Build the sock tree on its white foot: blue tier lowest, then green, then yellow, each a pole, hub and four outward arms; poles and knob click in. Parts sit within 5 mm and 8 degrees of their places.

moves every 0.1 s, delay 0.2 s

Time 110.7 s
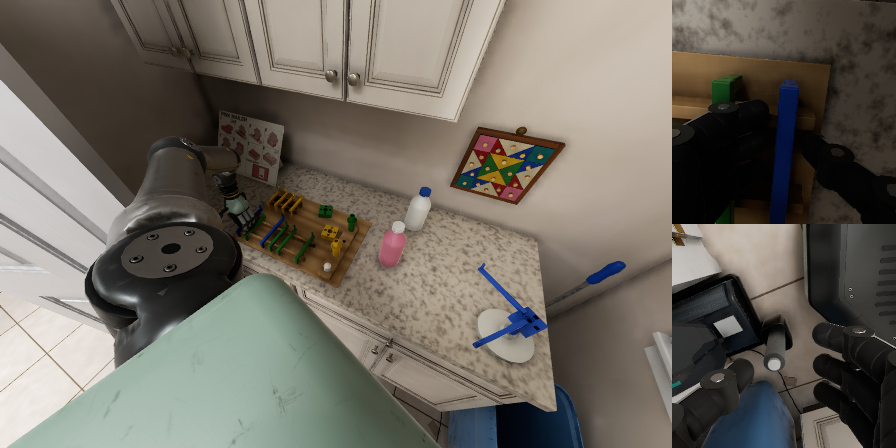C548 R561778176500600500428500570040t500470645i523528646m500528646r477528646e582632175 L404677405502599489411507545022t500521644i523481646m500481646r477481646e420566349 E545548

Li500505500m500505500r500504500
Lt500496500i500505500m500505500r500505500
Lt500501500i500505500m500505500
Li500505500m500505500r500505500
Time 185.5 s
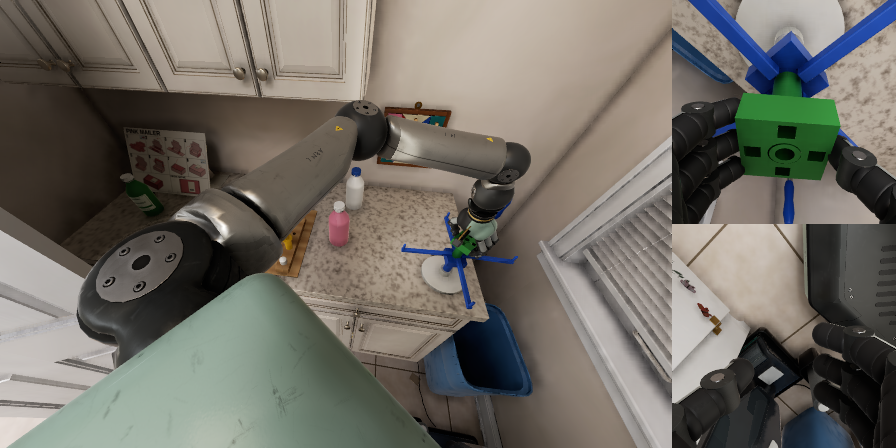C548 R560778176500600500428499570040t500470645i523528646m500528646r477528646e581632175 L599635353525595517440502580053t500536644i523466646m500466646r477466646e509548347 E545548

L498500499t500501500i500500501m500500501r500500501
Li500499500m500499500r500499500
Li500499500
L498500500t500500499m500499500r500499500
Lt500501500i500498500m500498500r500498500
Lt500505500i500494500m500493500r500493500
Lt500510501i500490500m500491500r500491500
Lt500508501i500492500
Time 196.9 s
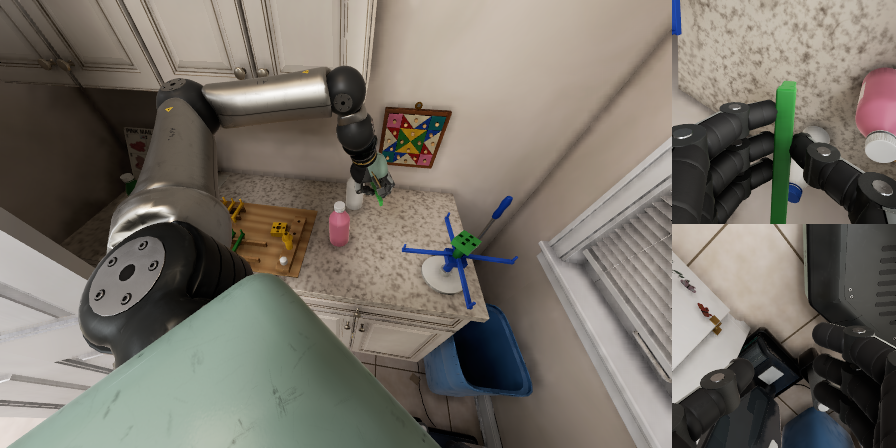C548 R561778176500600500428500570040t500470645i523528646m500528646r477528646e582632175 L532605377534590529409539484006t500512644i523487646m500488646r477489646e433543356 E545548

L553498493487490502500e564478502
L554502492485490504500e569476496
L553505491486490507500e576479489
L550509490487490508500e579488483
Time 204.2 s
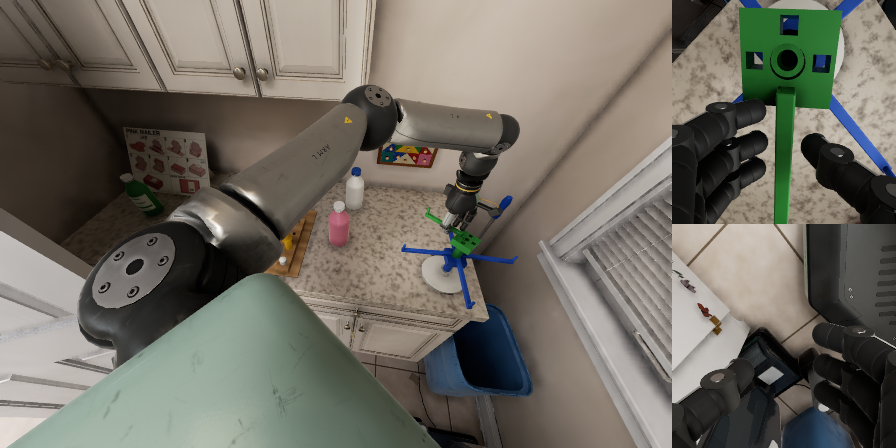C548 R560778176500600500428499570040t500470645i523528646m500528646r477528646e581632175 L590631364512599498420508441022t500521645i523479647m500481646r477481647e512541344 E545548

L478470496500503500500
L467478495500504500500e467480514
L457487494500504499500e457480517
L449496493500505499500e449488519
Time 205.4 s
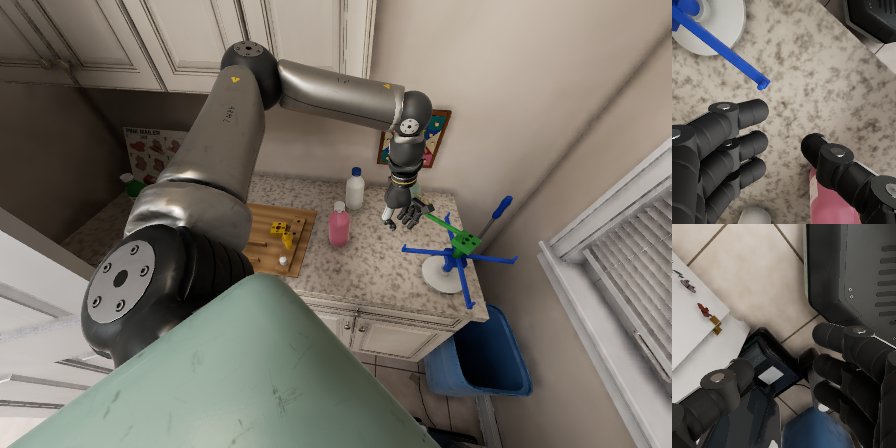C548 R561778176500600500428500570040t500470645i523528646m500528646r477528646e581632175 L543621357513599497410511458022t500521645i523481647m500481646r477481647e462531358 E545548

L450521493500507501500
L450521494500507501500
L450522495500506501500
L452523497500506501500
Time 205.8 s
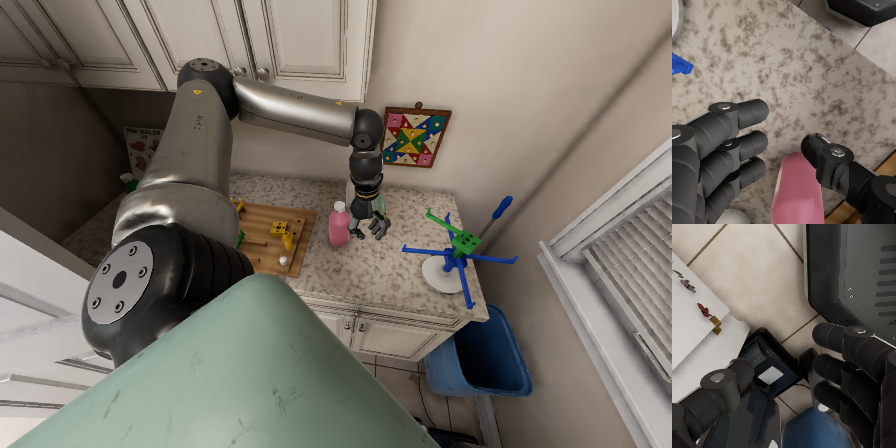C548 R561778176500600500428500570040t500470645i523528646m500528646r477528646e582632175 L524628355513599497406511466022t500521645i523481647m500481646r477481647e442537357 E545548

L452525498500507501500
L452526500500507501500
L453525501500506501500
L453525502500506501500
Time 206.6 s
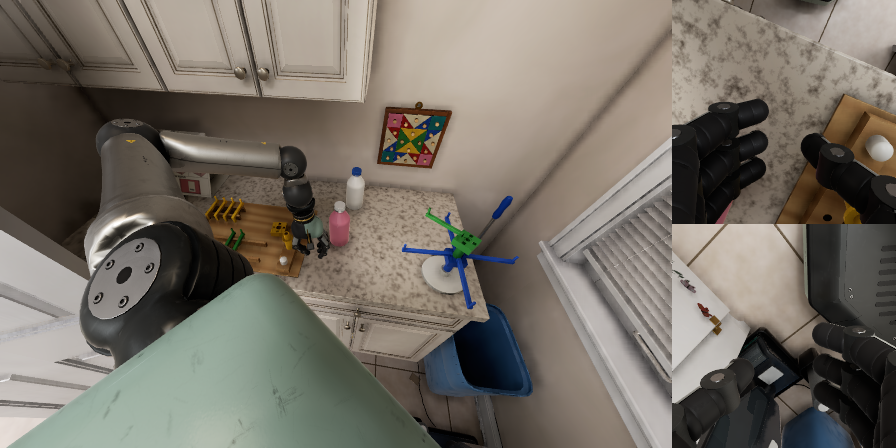C548 R561778176500600500428500570040t500470645i523528646m500528646r477528646e582632175 L480651355510599494401509486022t500521645i523481647m500481646r477481647e406555341 E545548

L450515509500506501500
L449514510500507501500
L451510511500506501500
L449508511500506501500
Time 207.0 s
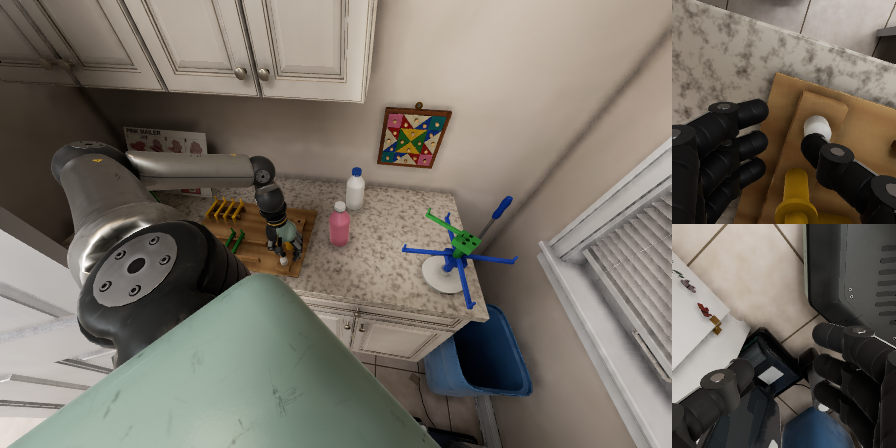C548 R561778176500600500428500570040t500470645i523528646m500528646r477528646e582632175 L458660359508599493400508495022t500521645i523481647m500481646r477481647e395559329 E545548

L450505512499506501500
L450503512499505500500e491502486
L448501512500505500500e491502486
L449499511500505500500e494498491
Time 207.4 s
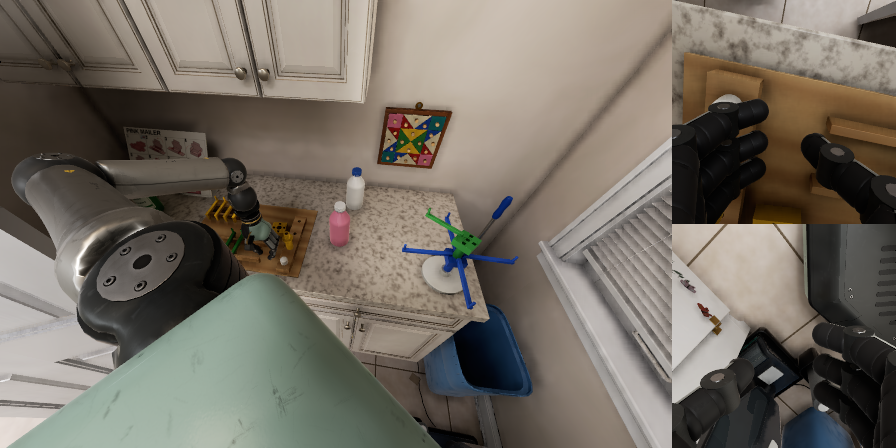C548 R561778176500600500428500570040t500470645i523528646m500528646r477528646e582632176 L437664365507599492400507504022t500521645i523481647m500481646r477481647e389558321 E545548

L451498511499505501500e498497496
L456499510500504501500e499497499
L468499507500503501500e500498499
L480498504500502501500
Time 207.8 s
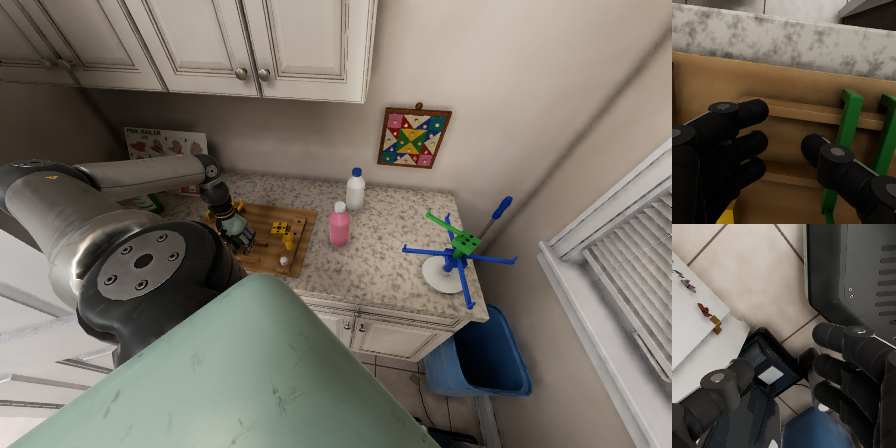C548 R562778176500600500428500570040t500470645i523528646m500528646r477528646e582632176 L414665370507599490401508512022t500521645i523481647m500481646r477481647e387559317 E545548

L490498502
L497499500501501500500
hold
hold
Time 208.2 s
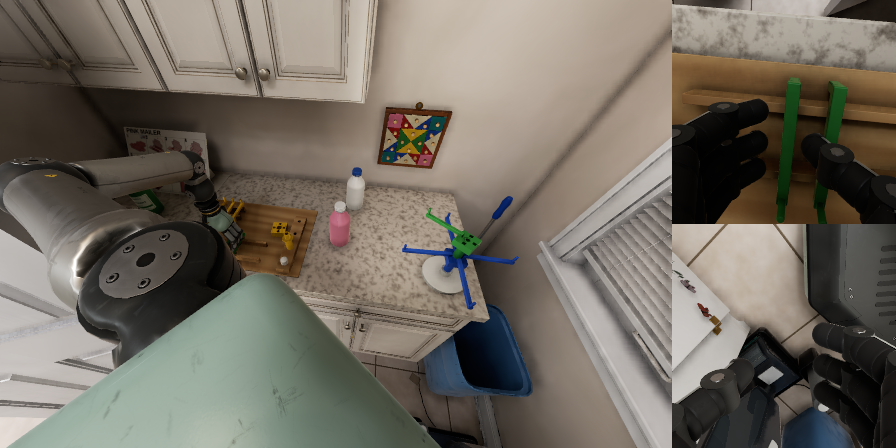C548 R561778176500600500428500570040t500470645i523528646m500528646r477528646e582632175 L404664373506599490401507515022t500521645i523481647m500481646r477481647e387558317 E545548

hold
hold
L502498499
L503498498
hold
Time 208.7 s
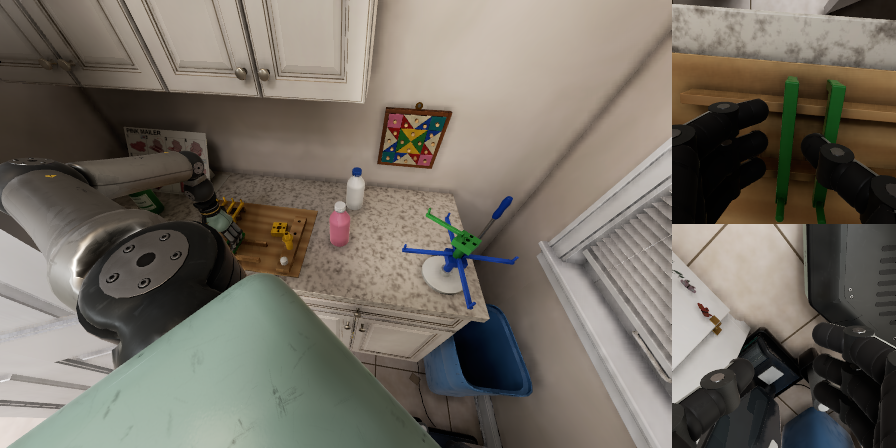C548 R561778176500600500428500570040t500470645i523528646m500528646r477528646e582632175 L404665373506599490401507515022t500521645i523481647m500481646r477481647e386558316 E545548

hold
L500503500
L499507501
L498513501
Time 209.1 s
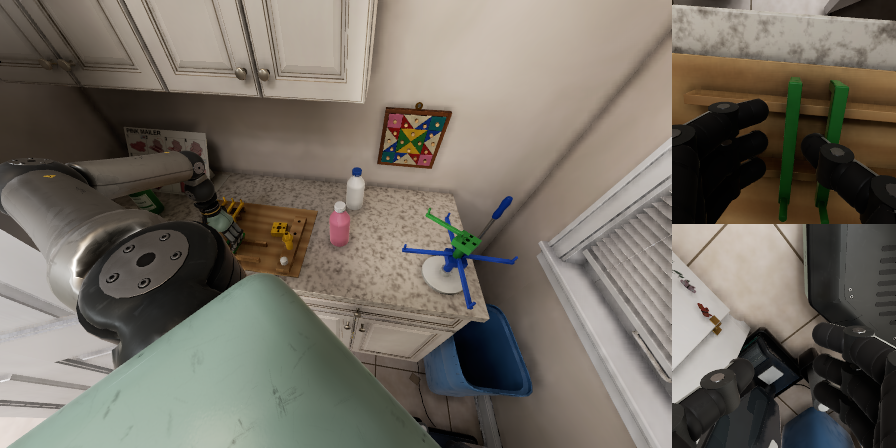C548 R561778176500600500428500570040t500470645i523528646m500528646r477528646e582632175 L404664373506599491401507516022t500521645i523481647m500481646r477481647e386558316 E545548

L498517501500499501500
L499518501
L500516500
L499512499
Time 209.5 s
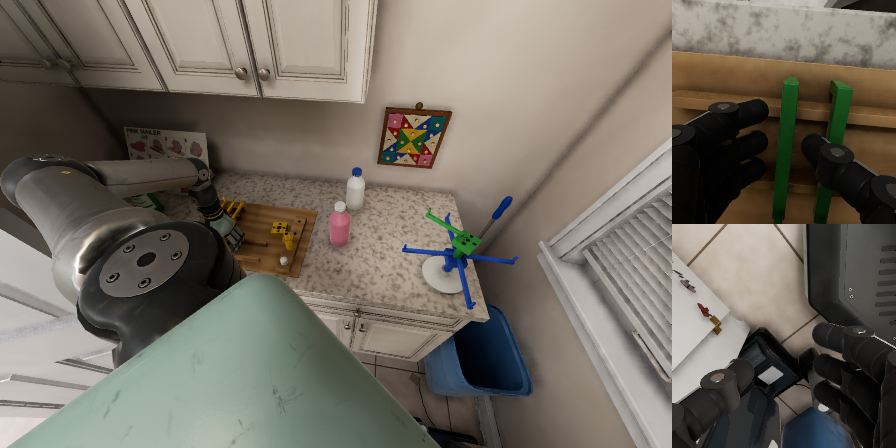C548 R561778176500600500428500570040t500470645i523528646m500528646r477528646e582632175 L404671374505599490401507515022t500521645i523481647m500481646r477481647e388558319 E545548

L499509499
hold
hold
hold
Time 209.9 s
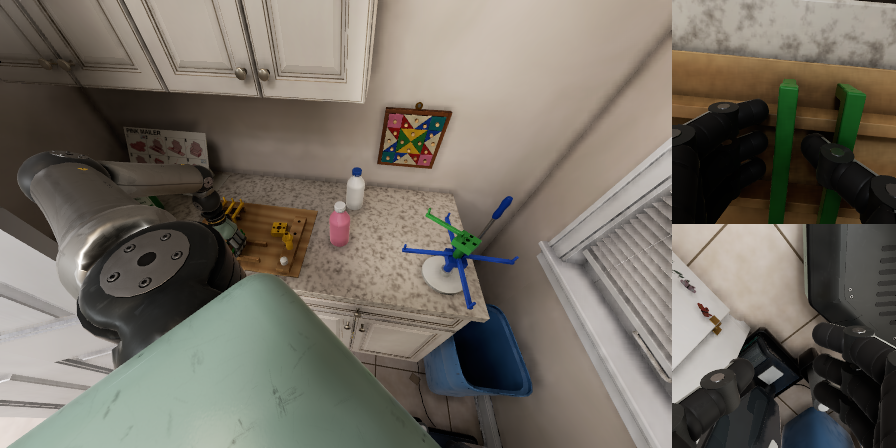C548 R561778176500600500428500570040t500470645i523528646m500528646r477528646e582632175 L403677374505599490401507515022t500521645i523481647m500481646r477481647e391559323 E545548

L500499497500501500500t500498500i500502500m500501500r500503500
L501499497t500495500i500505500m500505500r500506500
Li500505500
Lt500495500i500505500m500505500r500506500
Lt500495500i500506500m500505500r500506500
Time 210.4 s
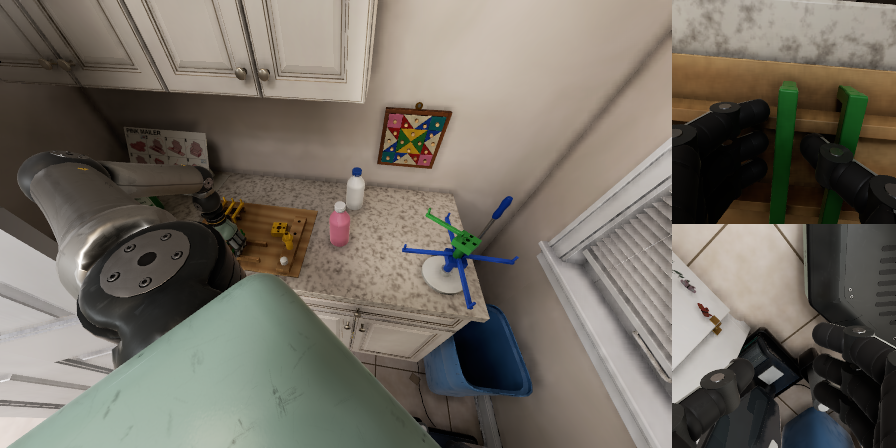C548 R561778176500600500428500570040t500470645i523528646m500528646r477528646e582632175 L404677374505599490401507515020t500520645i523482647m500482646r477483647e391559323 E545548

Lt500495500i500506500m500505500r500506500
Lt500499500i500506500m500505500r500506500
Lt500498499i500502499m500501500r500502499
Lt500489495i500505497m500504498r500506497
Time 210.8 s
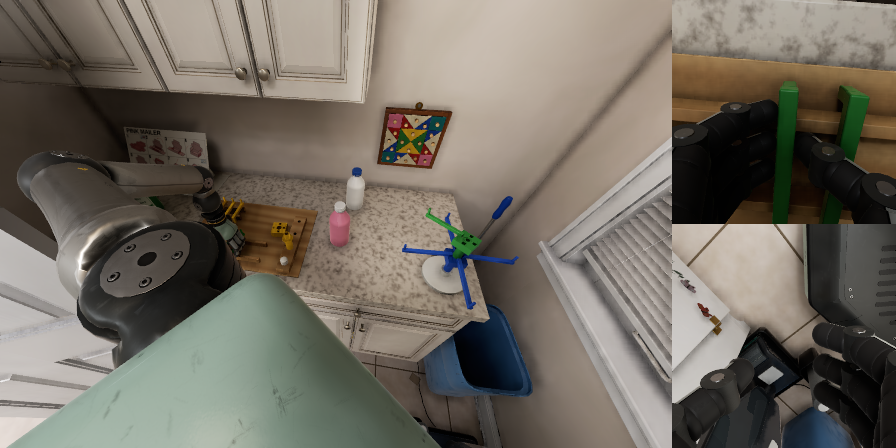C548 R561778176500600500428500570040t500470645i523528646m500528646r477528646e582632175 L404677374505599490401507515010t500515645i523488647m500488647r477489647e390559323 E545548

Lt500478490i500509496m500508496r500510495
Lt500473485i500513494m500512494r500514493
Lt500474486i500514494
Lm500513494r500515493
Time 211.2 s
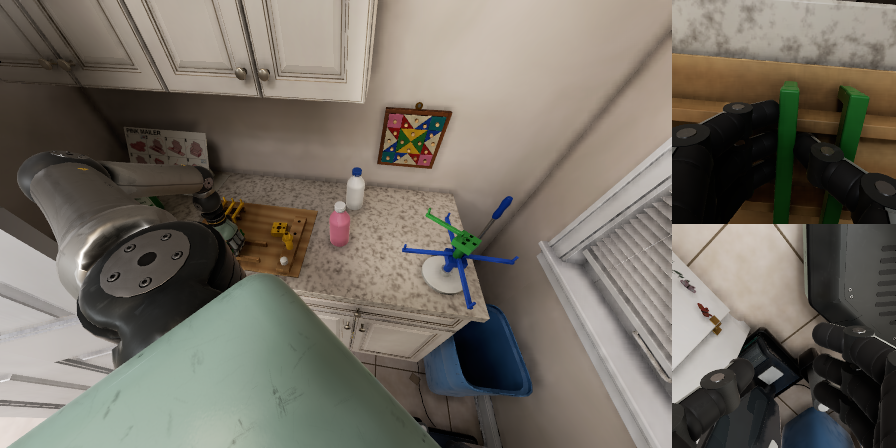C548 R561778176500600500428500570040t500470645i523528646m500528646r477528646e582632175 L404677374505599490401507515007t500514645i523489647m500489646r477490647e391559323 E545548

hold
L500497498t500476487
L500491498
L501484499
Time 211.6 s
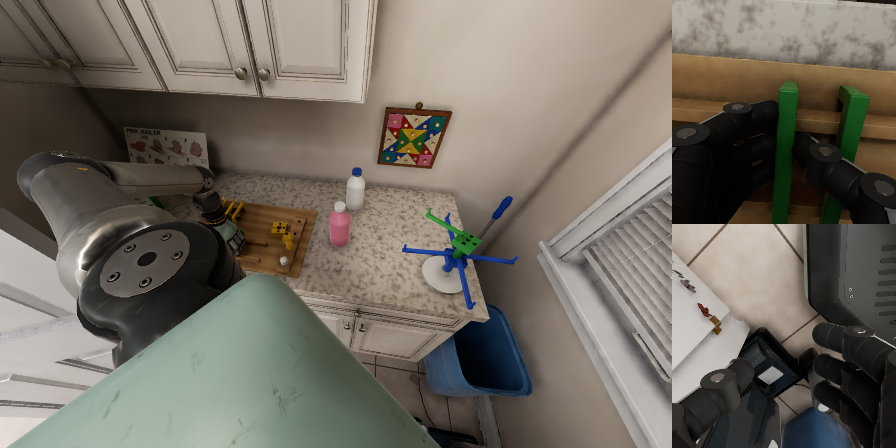C548 R561778176500600500428500570040t500470645i523528646m500528646r477528646e582632175 L404676374505599490401507515006t500513644i523489647m500489646r477490647e390559323 E545548

L508476500501503500500
L517470501502506501500
L531468503504511503500
L542469504508515505500
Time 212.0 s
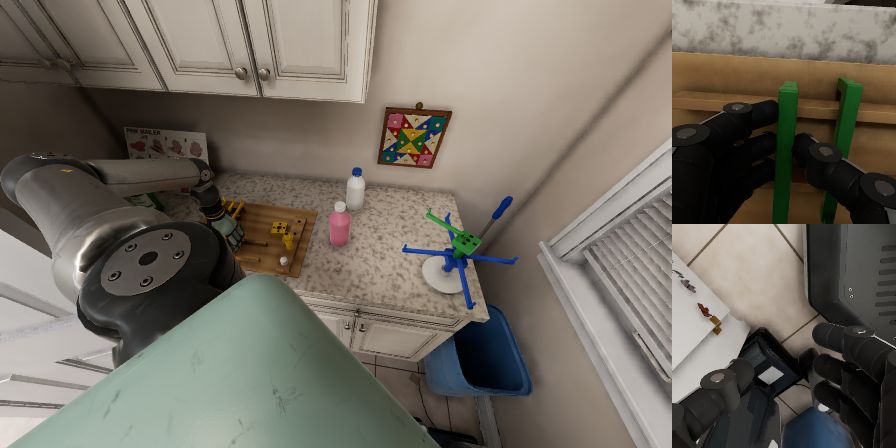C548 R562778176500600500428500570040t500470645i523528646m500528646r477528646e582632175 L406669374505599491402506519006t500513644i523489647m500489646r477490647e389557320 E545548

L549473504512518506500e498501497
L550476503514519506500
L550479501512519505500
L551481498510519504500
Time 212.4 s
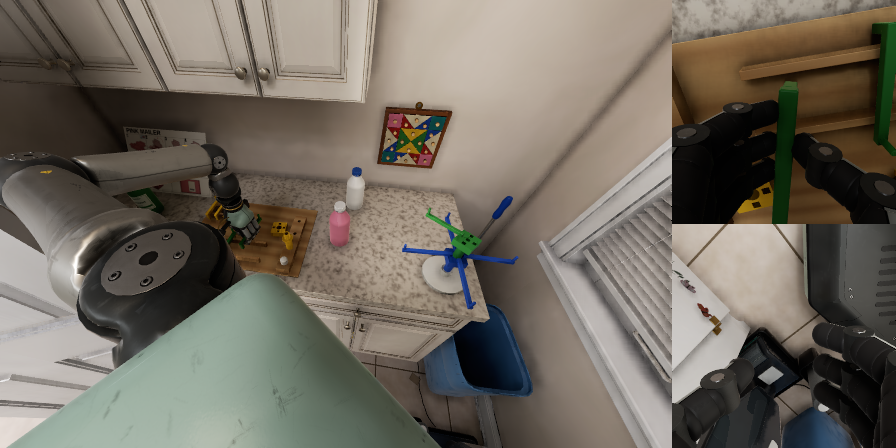C548 R561778176500600500428500570040t500470645i523528646m500528646r477528646e582632175 L424656376496600505409494541006t500513644i523489647m500489646r477490647e387556318 E545548

L553484495506520503500
L553487492502521503500
L554490488500522502500
L553492485500523502500
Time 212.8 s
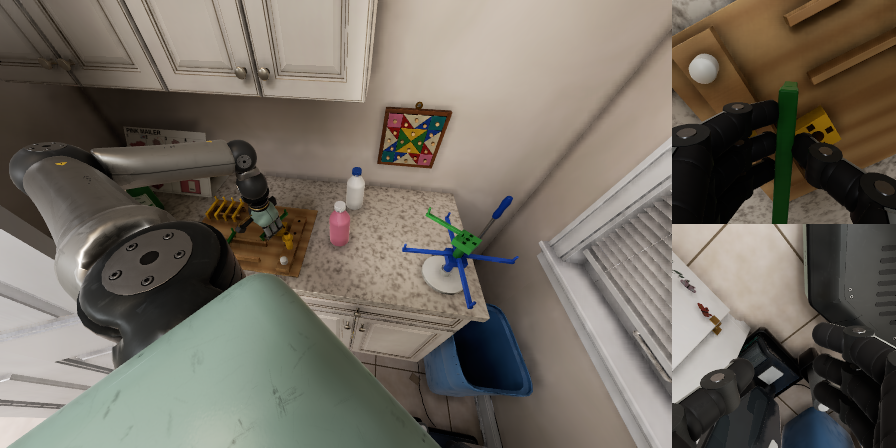C548 R561778176500600500428500570040t500470645i523528646m500528646r477528646e583632175 L443649376494598519423483561006t500513644i523489647m500489646r477490647e391555323 E545548

L552494483500524503500
L552496480500525503500
L550498478500526503500
L549499476500528503500e539500529
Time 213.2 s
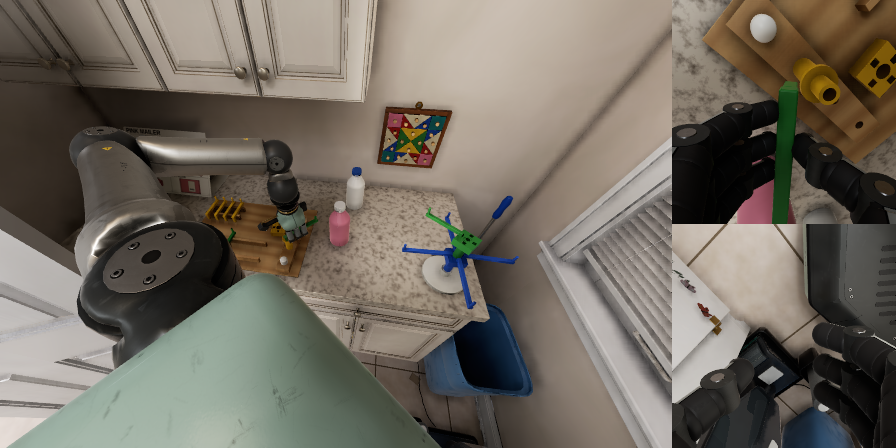C548 R561778176500600500428500570040t500470645i523528646m500528646r477528646e582632175 L469645370497598521453480586006t500513644i523489647m500489646r477490647e402555337 E545548

L545500475500529504500e541497527
L544500475501530504500e543496525
L542501475501530504500e546494522
L541501475502530503500e548487519
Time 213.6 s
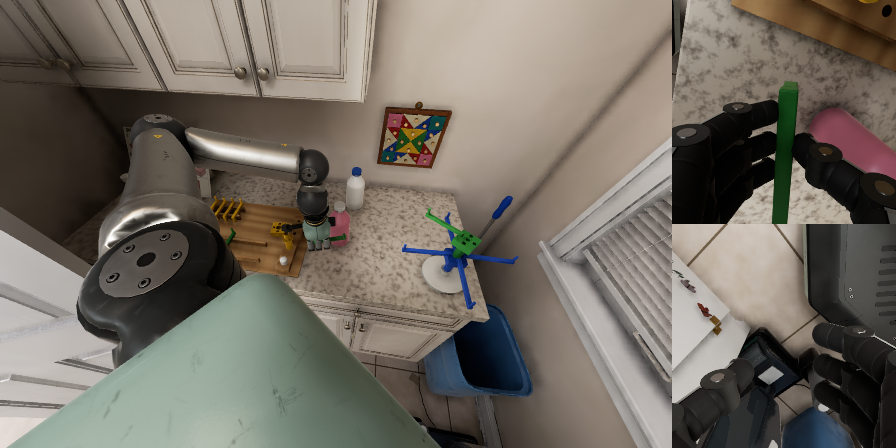C548 R561778176500600500428500570040t500470645i523528646m500528646r477528646e582632175 L489646360500598522494478597006t500513644i523489647m500489646r477490647e418555349 E545548

L539499478502530504500e549483516
L536497482502529504500e549486512
L536496484503530504500e547487508
L534495487503529504500e544484504
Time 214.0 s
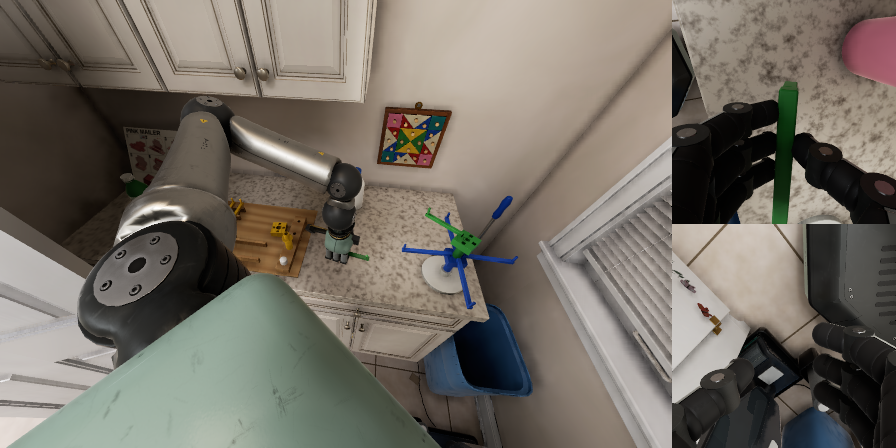C548 R561778176500600500428500570040t500470645i523528646m500528646r477528646e582632175 L507646350505597524539476589006t500513644i523489647m500489646r477490647e438551358 E545548

L534493489503529504500e539484502
L533491491504529504500
L533492491504529505500
L533491492503529506500
